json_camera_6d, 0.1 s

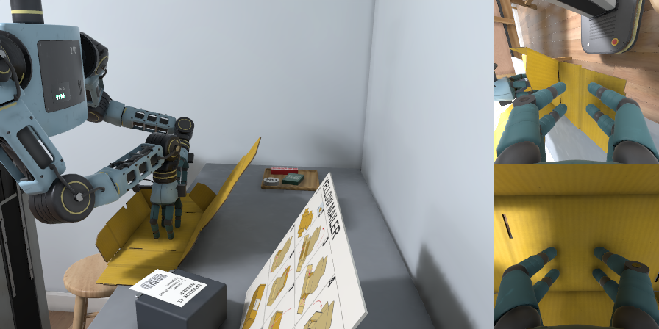R -209 167 1135, 0 96 29, 10 -28 95, 51, tips 18 -35 130, 19 32 131, -19 32 131, -19 -35 130. L -233 70 1374, -7 86 -51, 6 51 86, 29, tips 19 23 131, 19 -23 131, -19 -23 131, -19 22 131. Base. Camera 501, 0 -96 -28
{"right": {"position": [-0.209, 0.167, 1.135], "rotation": [-0.995, -0.031, 0.095, 0.100, -0.285, 0.953], "gripper": 0.051, "thumb": [0.018, -0.035, 0.130], "index": [0.019, 0.032, 0.131], "middle": [-0.019, 0.032, 0.131], "ring": [-0.019, -0.035, 0.130]}, "left": {"position": [-0.233, 0.070, 1.374], "rotation": [-0.995, -0.031, 0.094, 0.065, 0.511, 0.857], "gripper": 0.029, "thumb": [0.019, 0.023, 0.131], "index": [0.019, -0.023, 0.131], "middle": [-0.019, -0.023, 0.131], "ring": [-0.019, 0.022, 0.131]}, "base": [0.000, 0.000, 0.000]}

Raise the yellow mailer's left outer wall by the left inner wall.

{"right": {"position": [-0.209, 0.174, 1.136], "rotation": [-0.995, -0.033, 0.091, 0.096, -0.278, 0.956], "gripper": 0.058, "thumb": [0.018, -0.037, 0.131], "index": [0.019, 0.037, 0.131], "middle": [-0.019, 0.037, 0.131], "ring": [-0.019, -0.037, 0.131]}, "left": {"position": [-0.244, 0.056, 1.431], "rotation": [-0.995, -0.034, 0.095, 0.064, 0.510, 0.858], "gripper": 0.030, "thumb": [0.019, 0.023, 0.131], "index": [0.019, -0.023, 0.131], "middle": [-0.019, -0.023, 0.131], "ring": [-0.019, 0.023, 0.131]}, "base": [0.000, 0.000, 0.000]}
